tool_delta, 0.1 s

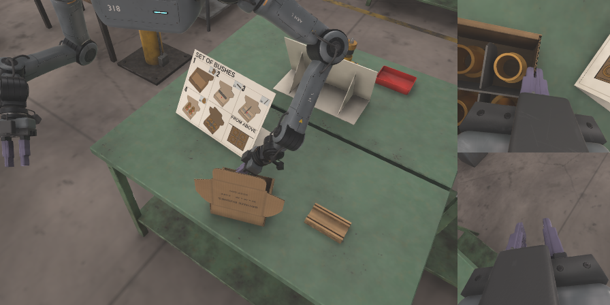R -596 765 576, 8 61 -79, -100 0 -10, 32. L 49 1028 732, -50 85 14, 27 0 96, 3. Base. Camera 1093, 0 78 63, 100 -1 0

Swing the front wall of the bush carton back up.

R499501499500500500500 L526509516509501486497 B500500500
